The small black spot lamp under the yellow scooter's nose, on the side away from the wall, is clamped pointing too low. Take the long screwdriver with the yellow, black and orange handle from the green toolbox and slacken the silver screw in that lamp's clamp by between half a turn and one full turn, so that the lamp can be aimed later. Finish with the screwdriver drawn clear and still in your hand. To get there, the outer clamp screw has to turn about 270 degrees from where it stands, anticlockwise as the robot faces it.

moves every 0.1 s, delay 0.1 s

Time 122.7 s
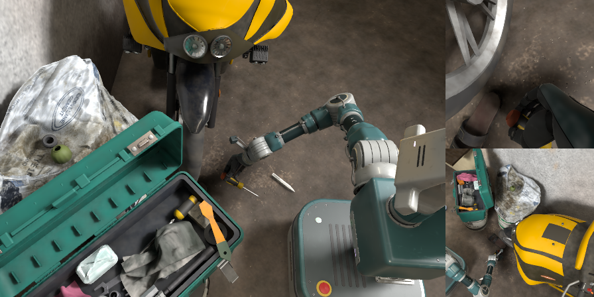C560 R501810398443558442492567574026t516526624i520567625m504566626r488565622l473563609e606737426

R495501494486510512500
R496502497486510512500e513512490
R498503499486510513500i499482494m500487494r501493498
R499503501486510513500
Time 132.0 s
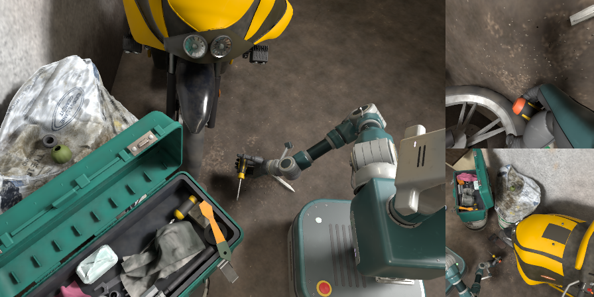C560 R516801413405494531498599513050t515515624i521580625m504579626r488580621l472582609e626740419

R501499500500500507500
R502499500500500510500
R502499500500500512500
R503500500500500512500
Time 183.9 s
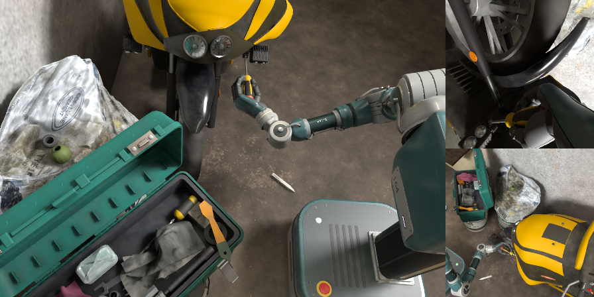C560 R518709436504482598400508505018t515528624i522563625m504558623r488558622l472560610e618695401

hold
hold
R501498514501501498500
R502498515501501492500
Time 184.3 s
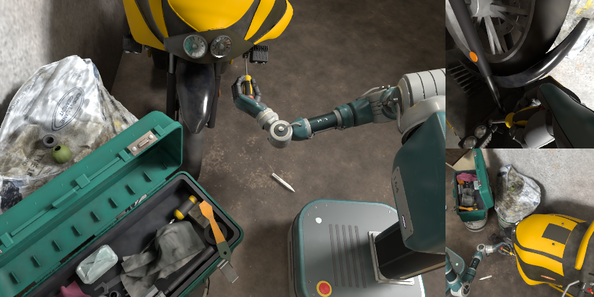C560 R518709436503483598400508505018t515528624i522563625m504558623r488558622l472560610e619695401

R502498514501501485500
R502498514501500480500
R502498514501500480500
R502498514500501486500
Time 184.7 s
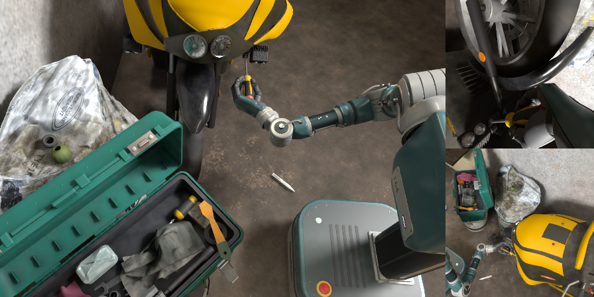C560 R518709436500481598404528505018t516528624i522563625m504557623r488558622l472560610e619693404

hold
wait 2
R501498515
R501498516
R501499517501500495500
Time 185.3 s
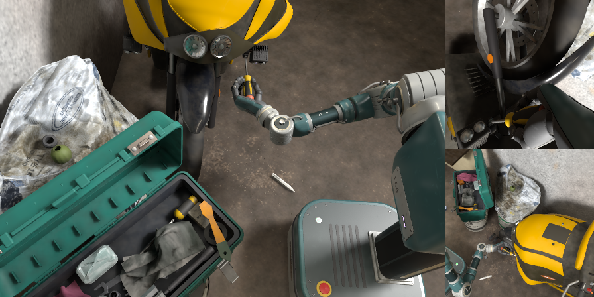C560 R518709436499482598406535505018t517528624i522563625m504557623r488558622l472560610e619693405

R501499517501500488500
R502499516501501482500
R501498517501501480500
R501498517501500479500
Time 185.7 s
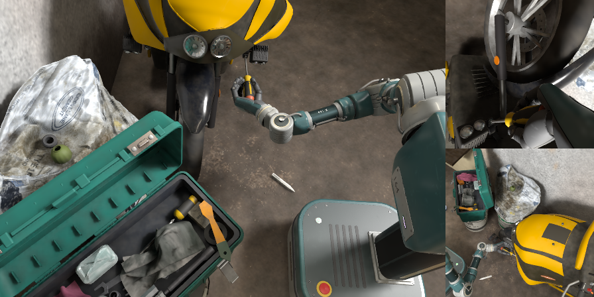C560 R518709436496481598413549506017t518528624i522563625m504557623r488558622l472560610e618692406

R502498517500500479500
R502498516500501479500
R501498517501501479500
R501499517501501479500
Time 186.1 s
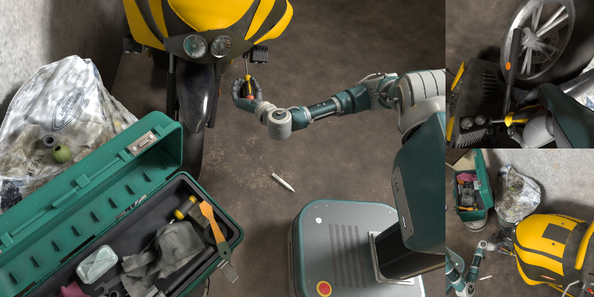C560 R518709436490483598431572506017t518528624i522563625m504557623r488558622l472560610e614689410

R501499516501501479500
R501498516500501483500
hold
hold
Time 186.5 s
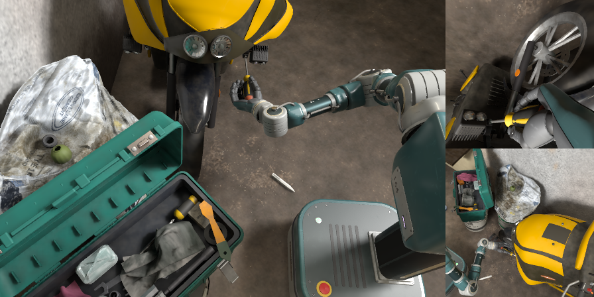C560 R518709436487484598446584507017t518528624i522563625m504557623r488558622l472560610e611688412

hold
hold
hold
hold
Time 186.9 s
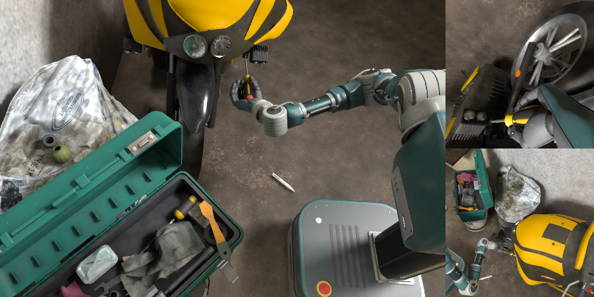C560 R518709436487484598446584506017t518528624i522563625m504557623r488558622l472560610e611688412

hold
hold
hold
hold
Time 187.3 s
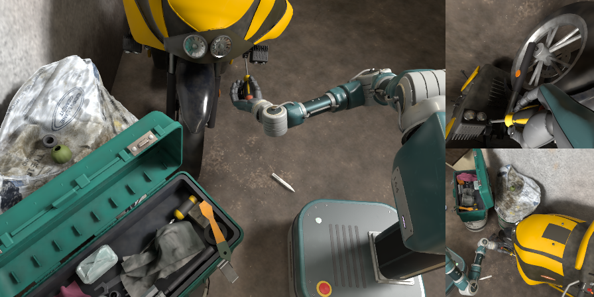C560 R518709436487484598446584506017t518528624i522563625m504557623r488558622l472560610e611688412

hold
hold
hold
hold
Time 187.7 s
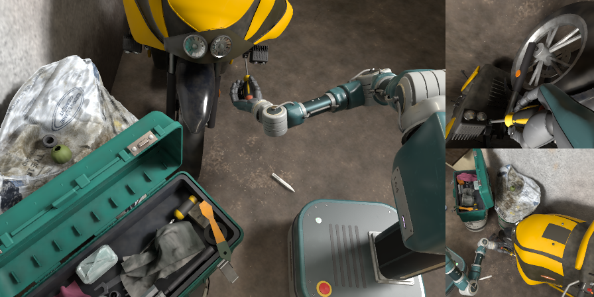C560 R518709436487484598447584506017t518528624i522563625m504557623r488558622l472560610e611688412

hold
hold
R501498515501501493500
R501498514501501486500
R501498512500501481500
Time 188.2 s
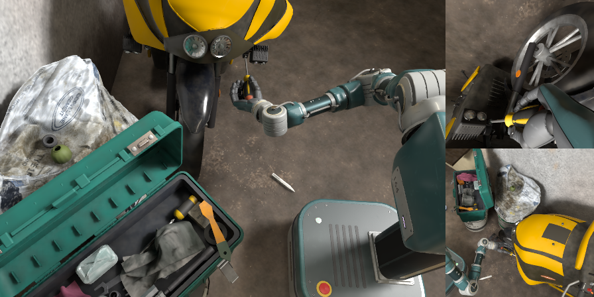C560 R518709436486484598451587507017t518528624i522564625m504557623r488558622l472560610e609687413

R502498512500501480500
R502498512500500479500
R502498511501501479500
R501498511501501479500
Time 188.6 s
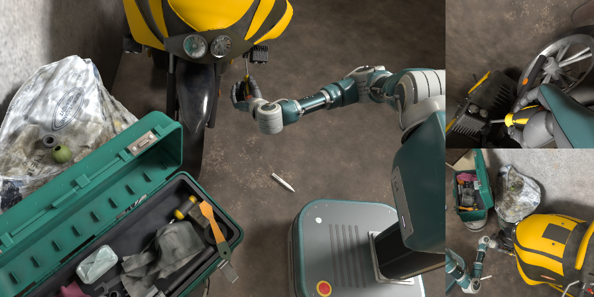C560 R519709436483487598471596507017t518528624i522563625m504557623r488558622l472560610e606687415

R501498511500501479500
R501497511500501479500
R501498511500501479500
R501498511501501480500
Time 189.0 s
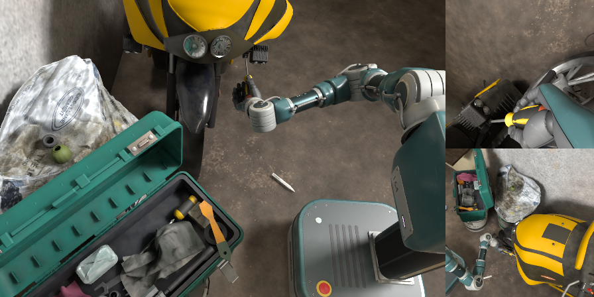C560 R519709436480492598502600508017t517528624i522564625m504557623r488558622l472560610e598686416

R501497510501501480500
R501497510500501484500
hold
hold
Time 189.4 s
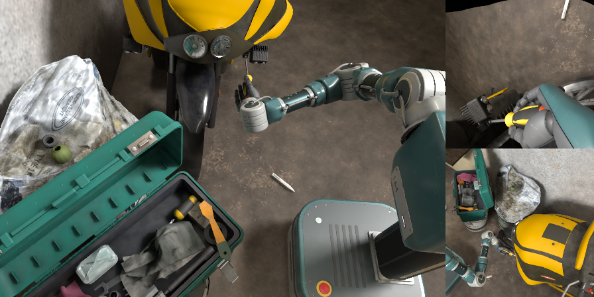C560 R519710436478496598524597509018t517528624i522564625m504558623r488558622l472560610e594685416

hold
R501499500500500500500
hold
R500498501500501500500
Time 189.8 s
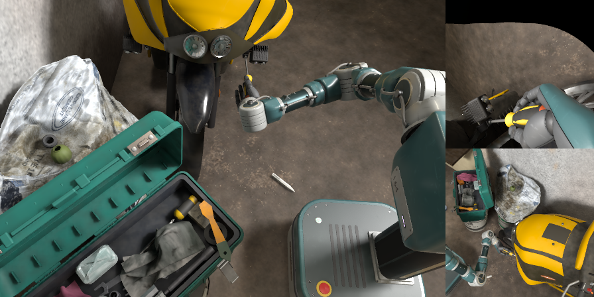C560 R519709436478496598525596509018t516528624i522564625m504558623r488558622l472560610e593685416

R501498500
R500498497500502501500
R500499496500501507500
R500499495500501515500
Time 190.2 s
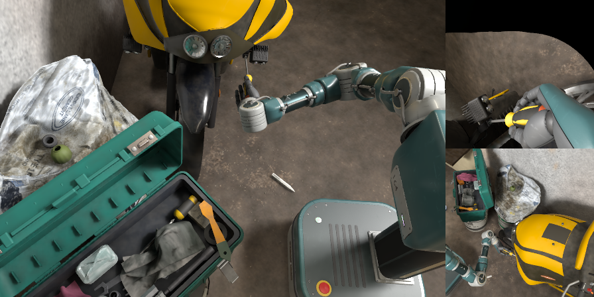C560 R519709436479496598524597509018t516528624i522564625m504558624r488558622l472560610e593686415

R500500496500500525500
R500500496500500533500
R500500496499500537500
R500500497499500537500
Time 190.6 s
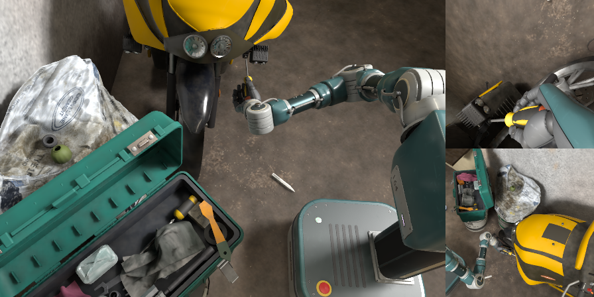C560 R519709434482489598488599509018t516529624i522564625m504558624r488558622l472560610e602687415

R500500499500500537500
R499499500501500537500
R499499499500500538500
R499500499500500538500
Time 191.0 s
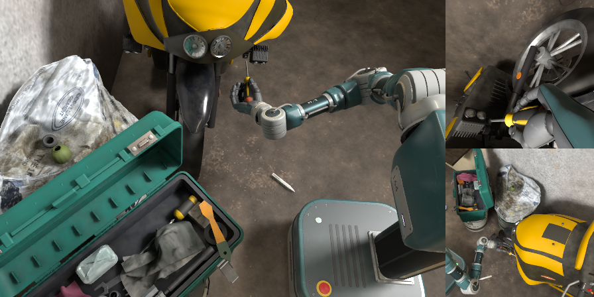C560 R518709434488483598446584508018t516529624i522564625m504558624r488558622l472560610e609688413

R500499499500500537500
R499499499500499537500
R499498500500499538500
R499499500500500537500
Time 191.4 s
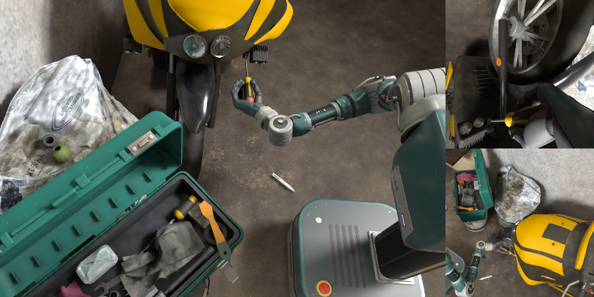C560 R518709433498481598411545507018t516529624i522564625m504558624r488558622l472560610e616691407

R500499499500500530500e500508489
R500499499500500522500
R500498499501500512500
R500499499500500505500
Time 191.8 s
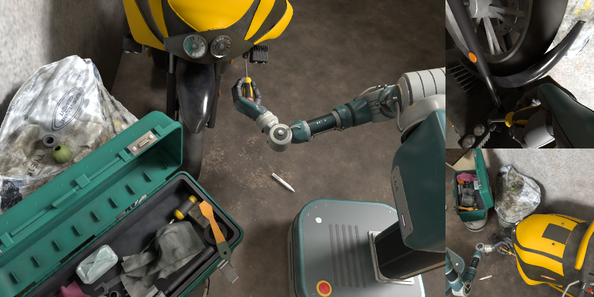C560 R518709433505482598400505506018t516529624i522564625m504558624r488558622l472560610e617695402

hold
R500499500500500500500
hold
R501499501
R501499503
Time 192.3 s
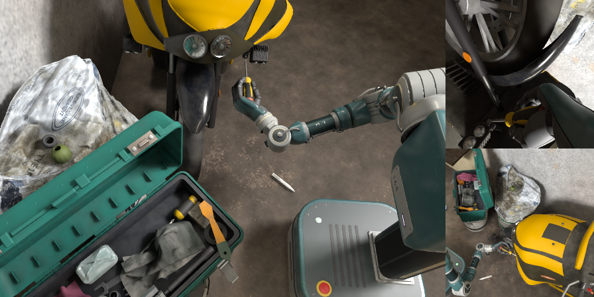C560 R518709433506482598400500506018t516529624i522564625m504558624r488558622l472560610e617695401

R501499505
R500499505
R500499505t504534486m500494497
R500499505
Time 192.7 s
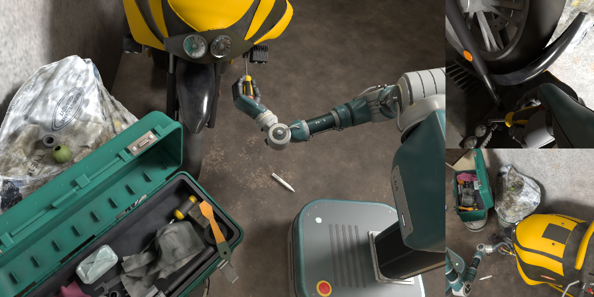C560 R518709436506482598400501506018t516528624i522564625m504558624r488558622l472560610e617695402

R500499506
hold
hold
hold
R501498505500500496500
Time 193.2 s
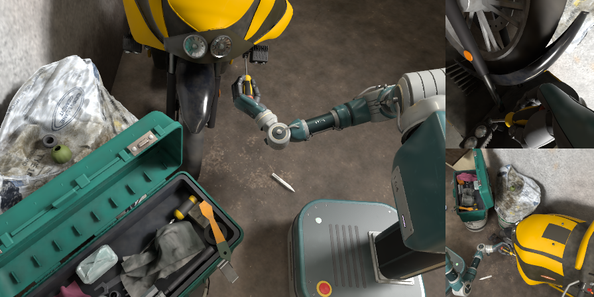C560 R518709436506483598400501506018t516528624i522564625m504558623r488558622l472560610e617695402

R501499505500500489500
R501499505501500484500
R501499504501500482500
R501499504500500481500
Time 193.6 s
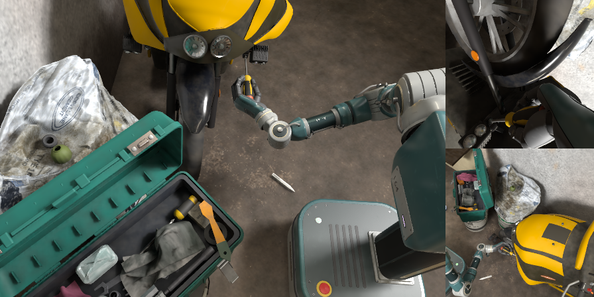C560 R518709436504481598401513507018t516528624i522564625m504558623r488558622l472560610e617694403

R501499504500500481500
R501499505500500481500
R501499505501500481500
R501499505501500481500
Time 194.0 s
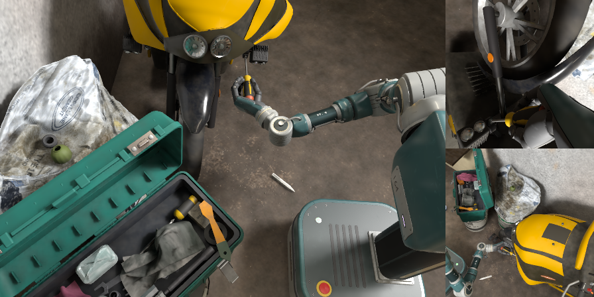C560 R518709436499480598408537507018t516528624i522564625m504558623r488558622l472560610e617692406

R501499504500500481500
R501498504500500481500
R501498504500500481500
R500499505500500481500
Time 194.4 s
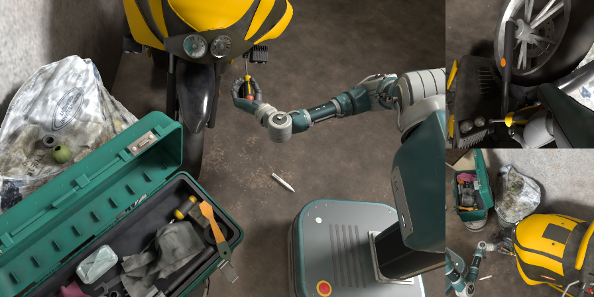C560 R518709436494480598420560507018t516529624i522564625m504558623r488558622l472560610e615690409

R500499505500500481500
R501499504501500481500
R501499504500500480500
R501498504500500484500
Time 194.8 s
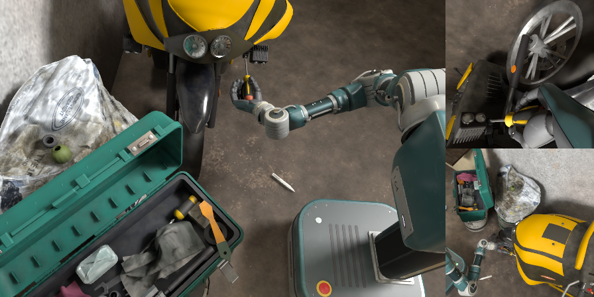C560 R518709436489482598438578508018t516528624i522564625m504558623r488558622l472560610e612688412

hold
hold
hold
hold
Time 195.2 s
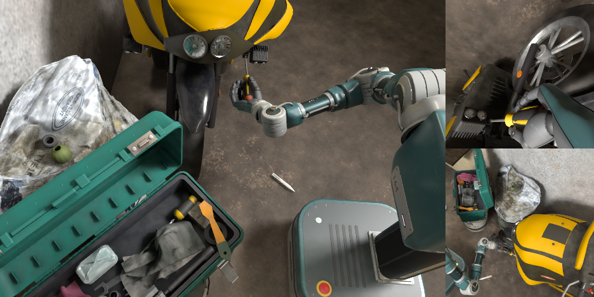C560 R518709436487483598450586508018t516529624i522564625m504558623r488558622l472560610e610687413

R500499500
R500499499
R500499497
R500499495500500501500
R500499495500500507500
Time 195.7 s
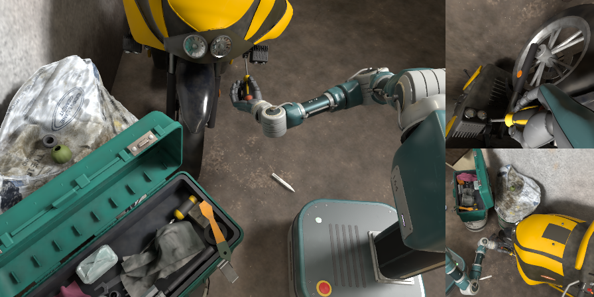C560 R518709435487483598449586508018t517529624i522564625m504558623r488558622l472560610e609688413

R500499496500500514500
R500499496500500524500
R500499495499500532500
R500499495499500536500
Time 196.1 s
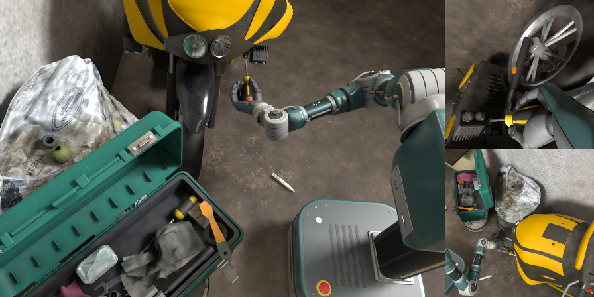C560 R518709434491481598430571508017t517529624i522564625m504558623r488558622l472560610e614690409

R500498497500500537500
R499499498500500537500e508509485
R499499498500500537500
R499498499500500537500
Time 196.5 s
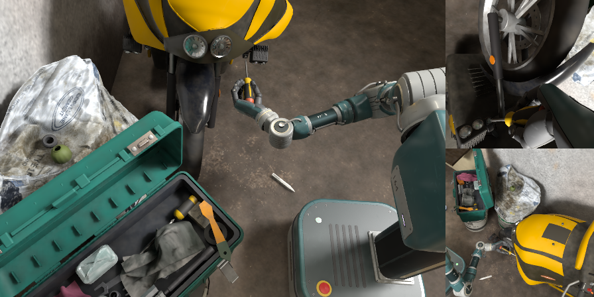C560 R518709433500481598406534507017t517529624i522564625m504558623r488558622l472560610e617693404

R500498499500500537500
R500498499500500537500e492510489
R500498499500500537500
R500498500500500537500
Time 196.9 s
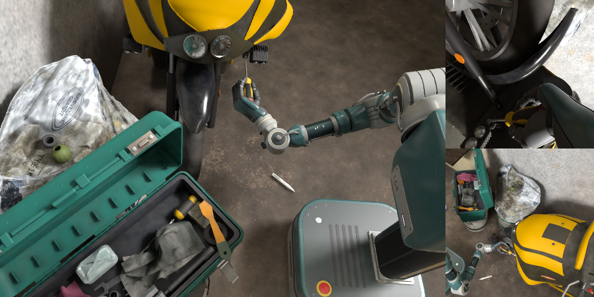C560 R518708432510485598403478507017t517529624i522564625m504558623r488558622l472560610e615699397

R500498499500500536500
R500498499500500530500
R500498499499500522500
R500499499499500512500
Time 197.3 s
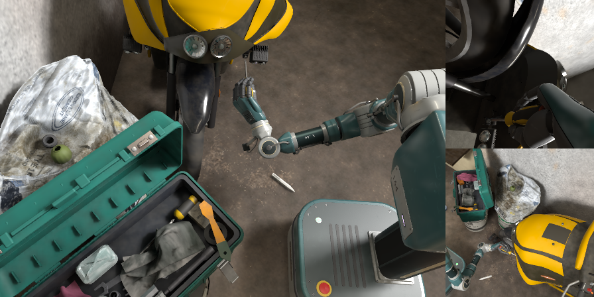C560 R518708432515491598420440507017t517529624i522564625m504558623r488558622l472560610e610702393

R500499500500500504500
hold
hold
hold
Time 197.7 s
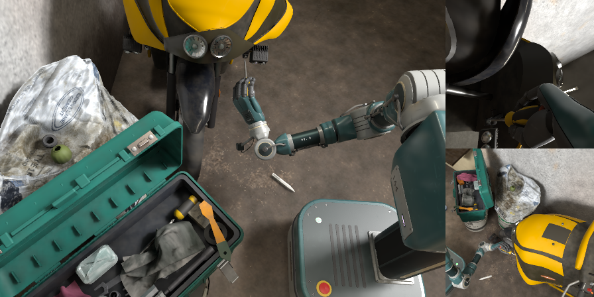C560 R518708433516493599427432507017t517529624i522564625m504558623r488558622l472560610e608703392

R502499502t502533486i498480493
R503499504
R503499503
hold
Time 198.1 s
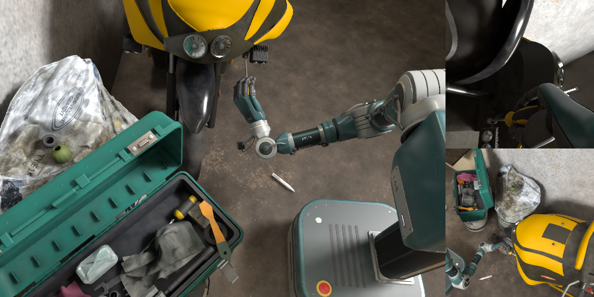C560 R519708434516493599426433507017t517529624i522564625m504558623r488558622l472560610e609702392

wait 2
R500499501
R500498503
R500498505
R501499505
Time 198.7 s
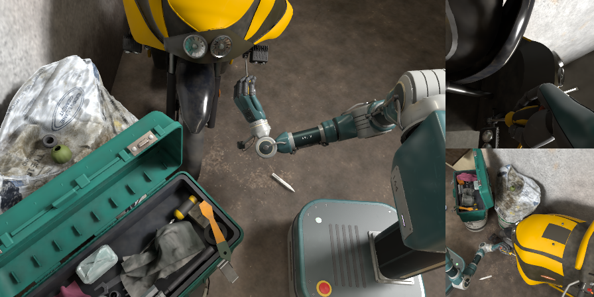C560 R519708435516493599426433507017t517529624i522564625m504558623r488558622l472560610e609702393

R501500505
R501499506
hold
R501499505
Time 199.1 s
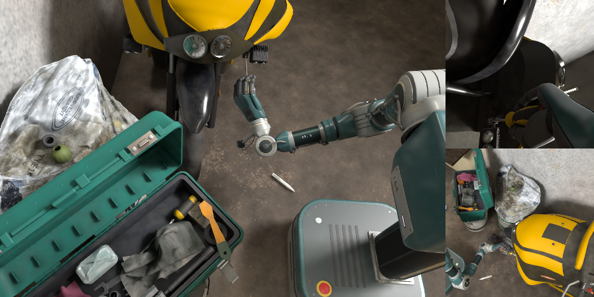C560 R518708435515493599426433507017t516529624i522564625m504558623r488558622l472560610e609702393

R501499505500500496500
R501500505500500489500
R501500505500500482500
R501499505500500479500
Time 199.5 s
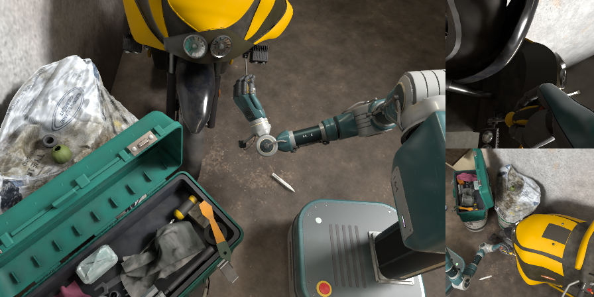C560 R518708435515492599422437507017t516529624i522564625m504558623r488558622l472560610e610701394

R501499505500500479500
R501500505501500479500
R501500505501500479500
R501499505500500479500
